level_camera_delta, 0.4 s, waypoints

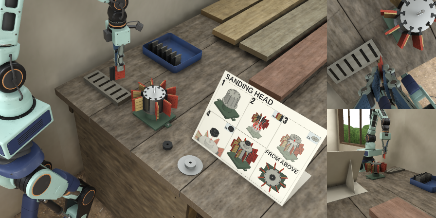R -149 892 1217, -2 100 0, 48 1 -88, 8. Base. Camera 1105, 2 68 74, 100 -3 0

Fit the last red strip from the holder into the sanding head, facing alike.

R537491458499596499492
